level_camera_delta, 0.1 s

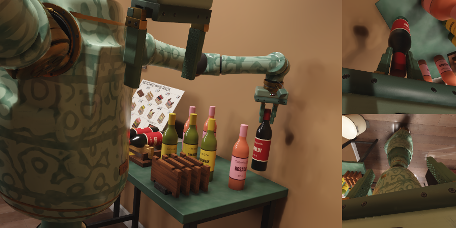R -7 44 484, -7 99 14, -63 6 -78, 110. L 379 250 1268, 1 99 17, -99 -1 12, 29. Base. Camera 495, 2 20 98, 100 -9 0

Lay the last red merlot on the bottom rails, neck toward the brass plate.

R499500499500500500500 L500460499500500499471 B500500500
